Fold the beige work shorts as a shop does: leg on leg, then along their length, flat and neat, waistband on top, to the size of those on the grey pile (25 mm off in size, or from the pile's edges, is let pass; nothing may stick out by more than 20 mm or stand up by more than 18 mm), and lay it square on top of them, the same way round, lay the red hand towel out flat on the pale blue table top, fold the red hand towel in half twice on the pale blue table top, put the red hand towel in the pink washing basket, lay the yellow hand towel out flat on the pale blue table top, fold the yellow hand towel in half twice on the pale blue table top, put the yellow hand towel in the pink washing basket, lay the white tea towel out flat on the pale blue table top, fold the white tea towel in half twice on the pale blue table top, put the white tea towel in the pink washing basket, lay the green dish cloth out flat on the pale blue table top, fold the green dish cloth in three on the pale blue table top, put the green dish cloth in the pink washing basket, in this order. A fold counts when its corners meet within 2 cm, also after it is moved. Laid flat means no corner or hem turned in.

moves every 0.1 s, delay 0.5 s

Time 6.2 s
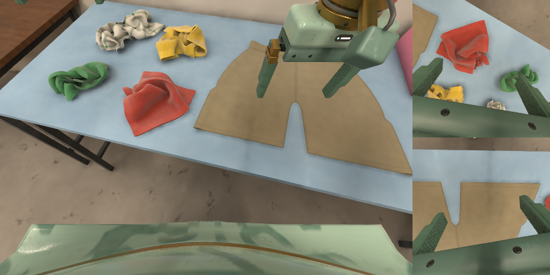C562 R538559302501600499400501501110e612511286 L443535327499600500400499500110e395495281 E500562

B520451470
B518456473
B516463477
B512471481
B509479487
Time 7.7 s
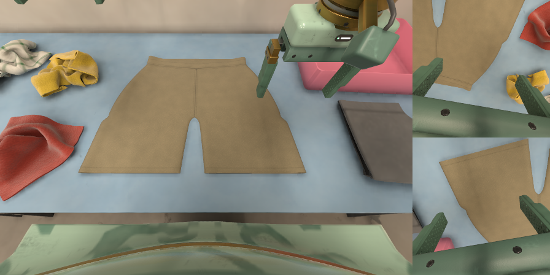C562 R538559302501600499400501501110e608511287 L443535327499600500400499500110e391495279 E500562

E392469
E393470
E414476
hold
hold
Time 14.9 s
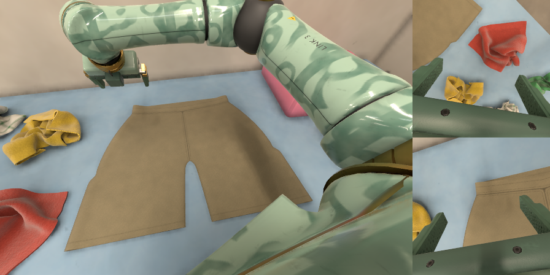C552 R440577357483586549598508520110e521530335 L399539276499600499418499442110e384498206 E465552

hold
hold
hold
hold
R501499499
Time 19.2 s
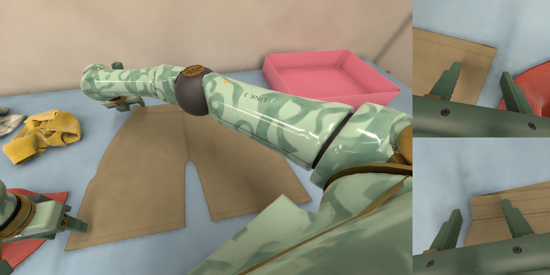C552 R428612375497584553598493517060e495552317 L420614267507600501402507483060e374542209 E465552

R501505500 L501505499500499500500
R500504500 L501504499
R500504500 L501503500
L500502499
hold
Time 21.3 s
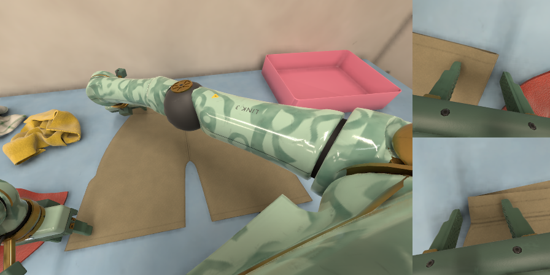C552 R428618376497585553598493517060e490556310 L420620266507600501402507482060e374546209 E465552

hold
hold
hold
L500501500
L500502500
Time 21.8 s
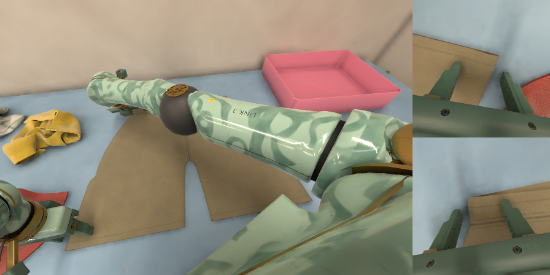C552 R428619377496585553598494517060e488556308 L420621266507600501402507482060e374547209 E465552

L501503500
hold
R501501500
L500502500
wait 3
L501502500500500500496
L502502500
L504502500500500499495
hold
L505502501500501499495
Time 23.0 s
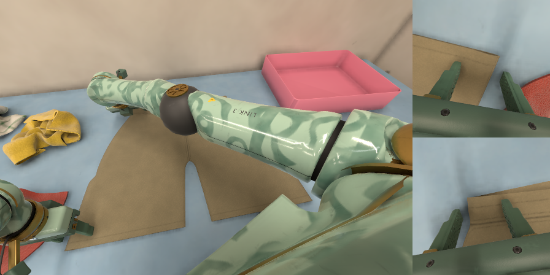C552 R428619377496585553598494517060e488556308 L420621266506600501402506482060e374547210 E465552

L505501501
L505501501500500499494
L504502501
L504502501500500499496
L504502501
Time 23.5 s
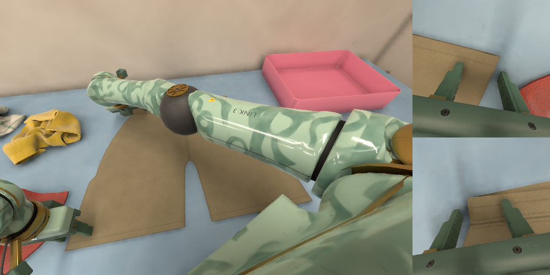C552 R428619377496585553598493517060e489556308 L420621266505600501402506482049e375547211 E465552

L504501501500501499495
L505502501
L504502500500500499495
L504502500
L503501500500500500496
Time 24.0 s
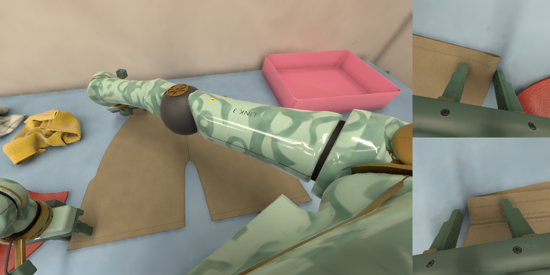C552 R428619377496585553598493517060e489556308 L422621267506600501402506482040e375547212 E465552

L504502500
L503502501500501500496
L503502501
L503502500500500500495
L503502500
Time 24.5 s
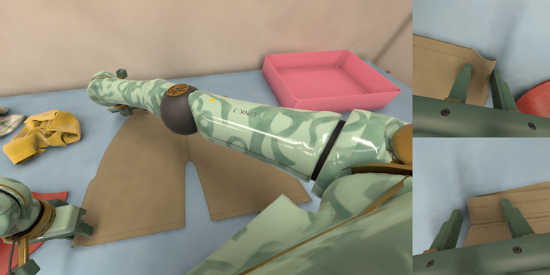C552 R428619377496585553598494517060e489556308 L424621267507600501402507482026e375547213 E465552

L503502500500500500496
L503502500
L503502500500500500496
hold
L502502500500500500497
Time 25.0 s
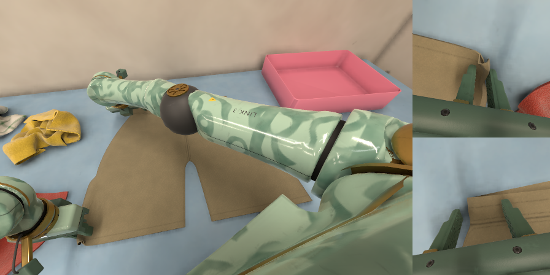C552 R428619377496585553598494517060e489556308 L425621267507600501402507482017e375547213 E465552

hold
hold
hold
hold
hold
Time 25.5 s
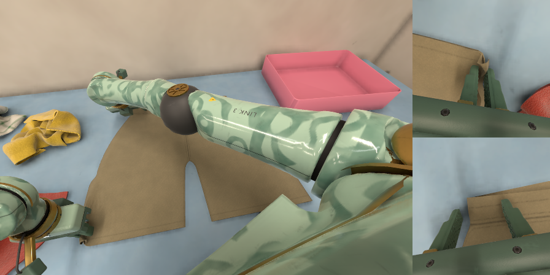C552 R428619377496585553598494517060e489556308 L426621268507600502402507482008e376547214 E465552

hold
hold
hold
hold
hold
hold
hold
hold
L501503499
hold
hold
L500502499
hold
hold
hold
hold
hold
L501503500
hold
L500502499
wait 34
R502502500500500499495
R503503501500500499491
hold
R505503501500500500495 L501503500
R506503502
R507502502500500499495
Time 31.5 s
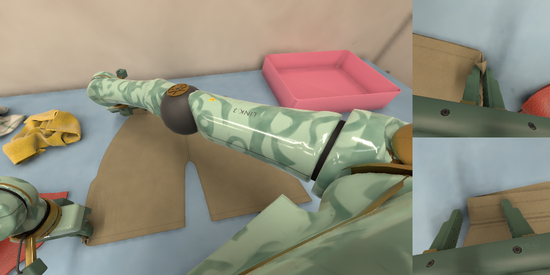C552 R428619377496585553598494518060e489556308 L426621268507600502402507482007e376547214 E465552

R507502502500501498500 L500503499
R506502502500501498494
R507502502
R507502502500500499495
R506502502
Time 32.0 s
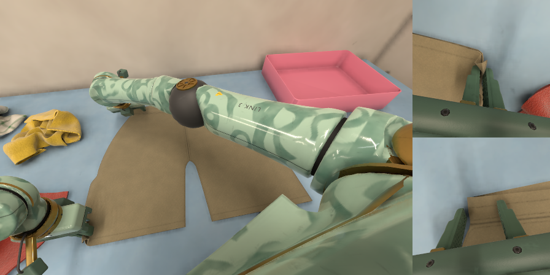C552 R428619377495585553598495518047e493556313 L426621268507600502402507482007e376547214 E465552

R505501501500501499495
R505501501
R504501501500500500495
R505501501500500500500
R504501501500500500495
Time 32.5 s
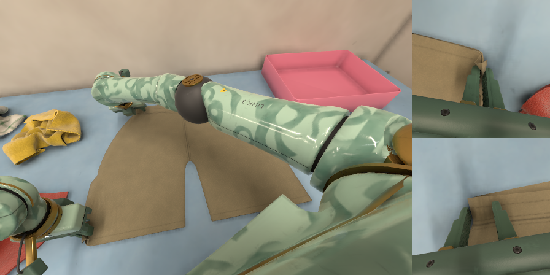C552 R430619377495585553598494518032e496556317 L426621268507600502402507482007e376547214 E465552

R504501501
R503501501500500500496
R503501501
R504501501500500500495
R504501501
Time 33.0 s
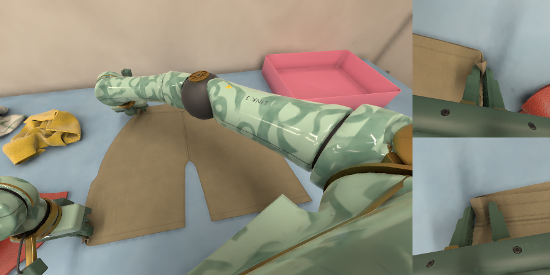C552 R432619377496585553598493518018e498556319 L426621268507600502402507482007e376547214 E465552

R503501501
hold
hold
R502501501500501499497
hold
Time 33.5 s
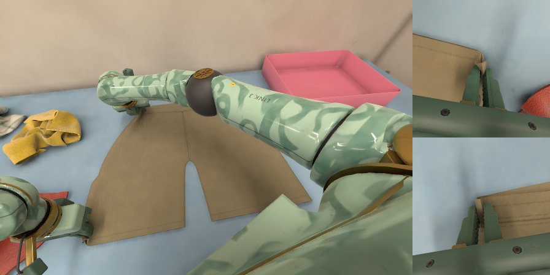C552 R433619378496585553598493518010e500555321 L426621268507600502402507482007e376547214 E465552

R501502500500500500500
hold
R501501500500500500495
R501501500500500500495
hold
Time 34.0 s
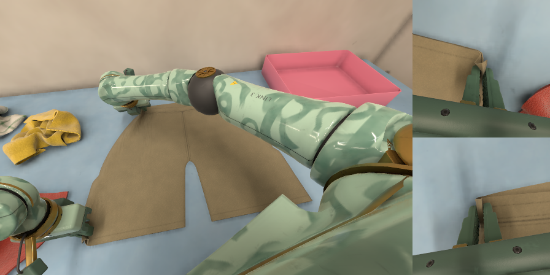C552 R434619378497585553598493517009e500555321 L426621268507600502402507482007e376547214 E465552

hold
hold
hold
hold
hold
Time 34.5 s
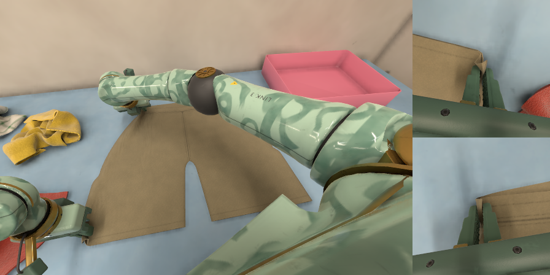C552 R434619378496584554598493518008e501555321 L426621268507600502402507482007e376547214 E465552

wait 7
R502499501 L502497500499501500500
R503495501 L504490500
R505490501500501500500 L506481501499500500495
R506486500 L509474501500500500500
R507485499501500500500 L511473501
R508485500 L512473501
R508485501501500500500 L512473502
R508485501501500501500 L513473502499500501500
R509486500501500501500 L515474503
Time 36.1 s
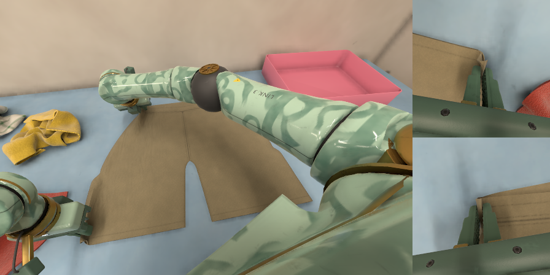C552 R435616378497584553598493517007e504553324 L428616268507600501402507482003e376543216 E465552

R510486501 L516475503
R510486501501500500500 L516475503
R510486501501500501500 L517475502
R511487501 L518476502
R511487502 L519477503
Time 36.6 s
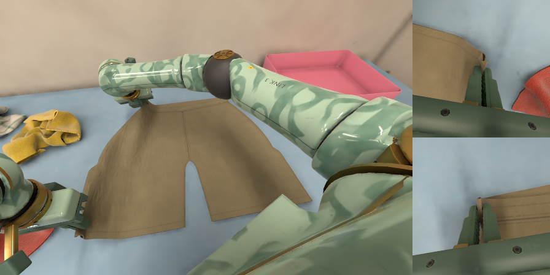C552 R439608378496583555598494517007e511549330 L434602269506600500402506483003e378532222 E465552

R511487502501500500500 L519478503500501501500
R511488501501500501500 L519478503
R512488502501500501500 L519479503500500501500
R511487502501500502500 L520479503
R511488502 L521479504500500501500
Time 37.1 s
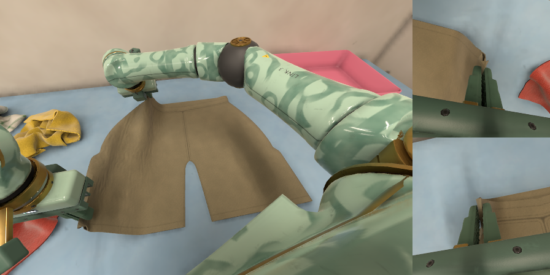C552 R444601378495583556598495517007e518546334 L443589270505600500402505482003e382522228 E465552

R513489502501500501500 L522480504
R514489502501500502500 L523481504500500501500
R513489502 L524481503500500501500e520485514
R514490503501500501500 L524483503499500502500
R514491503501500502500 L524485503
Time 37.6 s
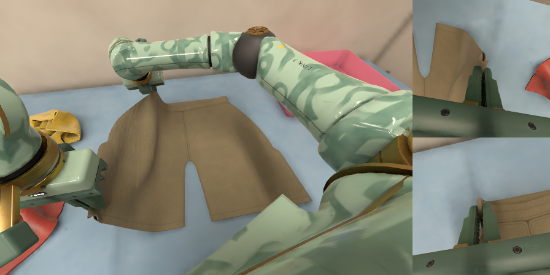C552 R450595379493582557598497517007e526543337 L453578272503600500402503483003e391511236 E465552

R515493502 L525486504500500501500
R515493502501500502500 L525487504500500501500
R516493502 L526487504500500501500
R517494503501500502500 L527488504500500502500
R518495503501501502500 L527489504
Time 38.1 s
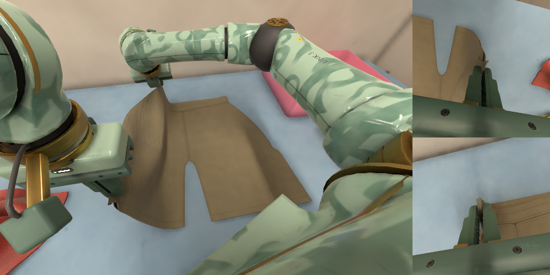C552 R457590381491580559598499517007e535540339 L465568274500600499401500483003e402502243 E465552

R519495503502501502500 L528489504500500501500
R519495503502500502500e521496501 L528491504500501501500
R520496503502500502500 L528494504500500502500
R522498503501500503500 L528497504500500502500
R523501503501500504500 L528499504
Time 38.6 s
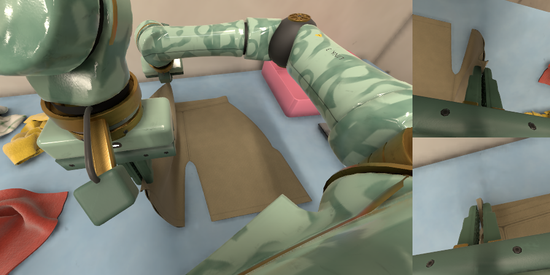C552 R466586382488579560598502517007e545539341 L479562277497600499402497483003e416495249 E465552

R524505504501500505500 L527501504500500501500
R525508504501500505500 L526503504499500502500
R522507503501500504500 L522504503
R516506502501500503500 L516504502500500501500e517505507
R508503501 L507502500
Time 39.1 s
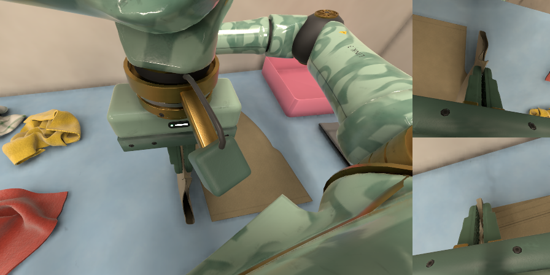C552 R477584384484577562598506517007e558539340 L493558279494600498402494483003e432491253 E465552

L502501499
hold
hold
hold
hold
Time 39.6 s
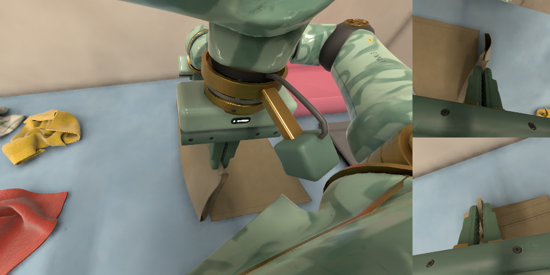C552 R487588386479574564598513517007e569541338 L504560281491600498402491483003e442492256 E465552

hold
R500499499500500501500
R499499499 L499499499 B499499500
R498499500 L498499499 B499498500
R497499500 L497499499 B499497500
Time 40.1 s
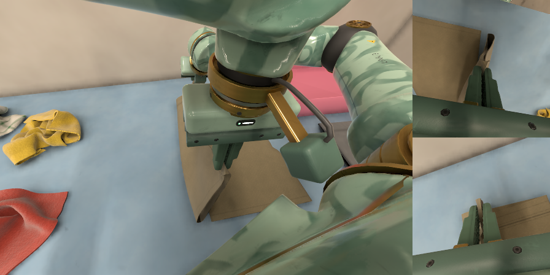C552 R487588386479574564598513517007e570541338 L505561281491600498402491483003e442493257 E465552

R496500500 L496500500 B498497500
R496500499 L495500499 B497496500
R495499498 L495499498 B497495501
R494499499 L495499498 B497494501
R493500500 L493499500 B496494500
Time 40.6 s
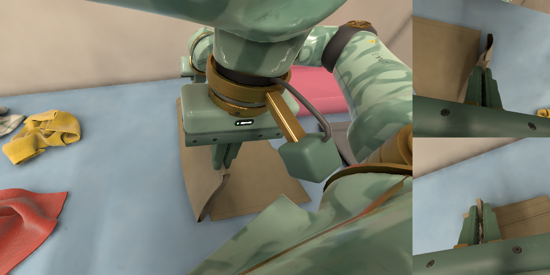C552 R487588386478574564598514517007e569542338 L504561281491600498402491483003e442493257 E465552

R493499499 L492499499 B496493500
R492498498 L492499498 B495493500
R491499499 L491500499 B495492500
R490500499 L490500499 B495491500
R490500499 L489500498 B495490501
